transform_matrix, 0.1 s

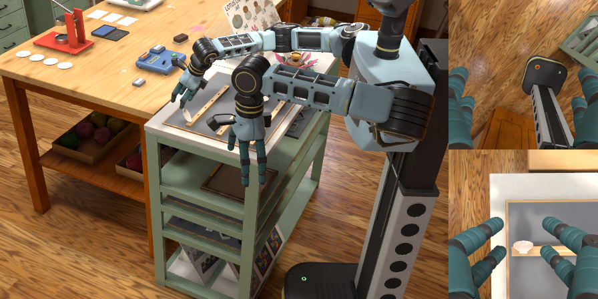R 627 -291 968, 37 -18 -91, -43 -91 1, 40, tips 19 -28 131, 19 28 131, -19 28 131, -19 -28 131. L 431 350 1189, 0 0 -100, 24 -97 0, 112, tips 19 66 131, 19 -66 131, -19 -66 131, -19 66 131. Base. Camera 490 1308 1918, -1 -81 -59, -100 -1 3
right matrix: 0.826 -0.425 0.369 0.627 -0.384 -0.905 -0.183 -0.291 0.412 0.009 -0.911 0.968; gripper: 0.040; thumb: 0.019 -0.028 0.131; index: 0.019 0.028 0.131; middle: -0.019 0.028 0.131; ring: -0.019 -0.028 0.131
left matrix: 0.970 0.244 0.000 0.431 0.244 -0.970 -0.004 0.350 -0.001 0.004 -1.000 1.189; gripper: 0.112; thumb: 0.019 0.066 0.131; index: 0.019 -0.066 0.131; middle: -0.019 -0.066 0.131; ring: -0.019 0.066 0.131
base: 0.000 0.000 0.000

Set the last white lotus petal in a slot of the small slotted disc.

right matrix: 0.824 -0.426 0.374 0.628 -0.386 -0.904 -0.182 -0.292 0.415 0.006 -0.910 0.962; middle: -0.019 0.027 0.131
left matrix: 0.970 0.244 0.000 0.431 0.244 -0.970 -0.004 0.349 -0.001 0.004 -1.000 1.189
